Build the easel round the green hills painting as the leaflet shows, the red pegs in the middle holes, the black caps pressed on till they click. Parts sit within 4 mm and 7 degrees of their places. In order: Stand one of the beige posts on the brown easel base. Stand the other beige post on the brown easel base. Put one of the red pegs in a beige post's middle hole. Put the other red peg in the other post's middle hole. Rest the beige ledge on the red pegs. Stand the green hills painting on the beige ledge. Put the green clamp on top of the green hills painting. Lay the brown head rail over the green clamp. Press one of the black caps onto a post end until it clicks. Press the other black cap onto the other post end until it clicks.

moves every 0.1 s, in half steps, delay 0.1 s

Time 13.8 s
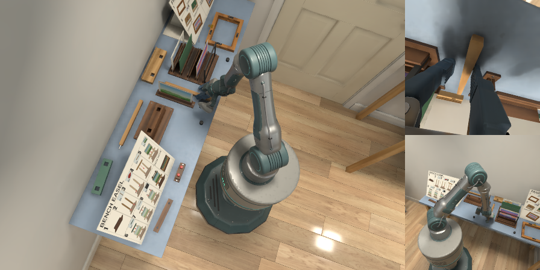C569 R527878442453587517466500406036e568730405

hold
hold
R502498499500500500486
hold
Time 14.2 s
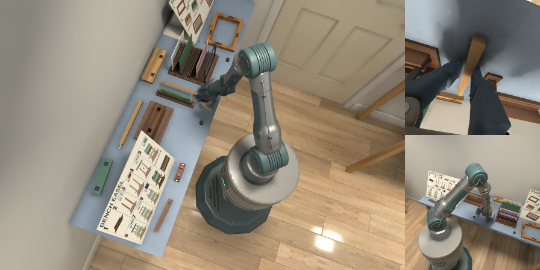C569 R527878442453587517466500406018e568731406

hold
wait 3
R501482497
R500464500501500502500
R496440501502498506500
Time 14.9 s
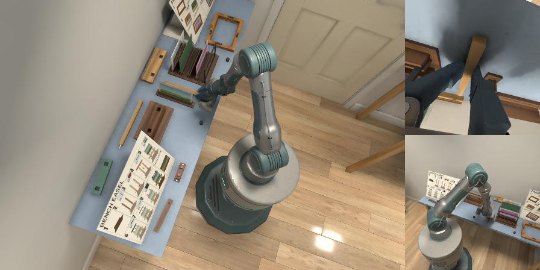C569 R527878443453587516467500406017e568731405

R491426505503496509500
R489408506504492511500
R489396504506488513500
R494386496506484513500
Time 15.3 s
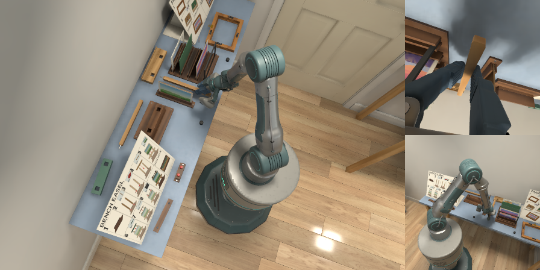C569 R525861444448584517470500405017e575720393

R502388487506482513500
R514392476504478509500
R527402465503474503500
R544422450501470496500
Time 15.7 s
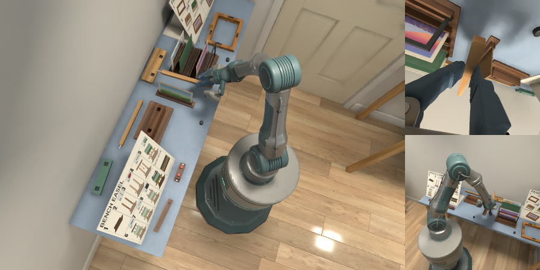C569 R526839441440579512483502401017e583711377

R558452441501468492500
R560500438501464490500
R556544442502464488500
R542578447501464490500
